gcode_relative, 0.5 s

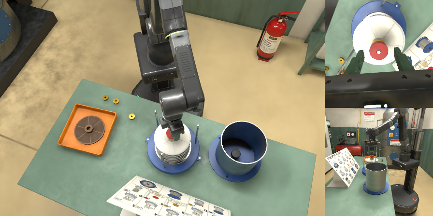R 540 -50 230, 0 0 -100, 99 13 0, 63. Base. Camera 917 -111 1170, -45 4 -89, 20 98 -6

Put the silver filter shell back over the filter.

G91 G1 X4.1 Y124.8 Z38.8 A0.3 B-0.2 C-6.7 S41.3
